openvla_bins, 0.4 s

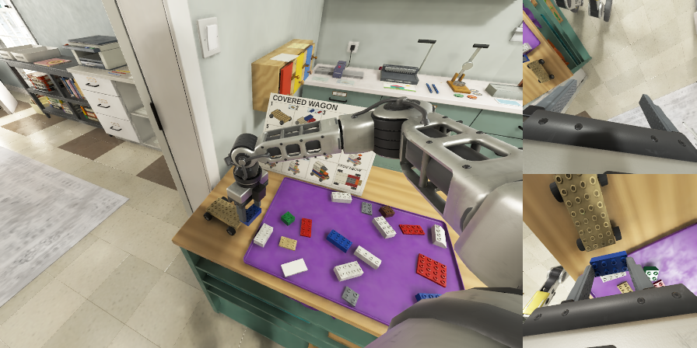R -32 104 589, 1 74 67, 60 -53 59, 56. L -395 42 159, 0 74 67, -91 27 -30, 110. Base. Head -24 42. Camera 560, 0 -74 -67

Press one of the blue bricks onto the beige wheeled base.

74 113 150 127 121 122 107 128 128 128 128 128 128 255 128 128 128 128 128
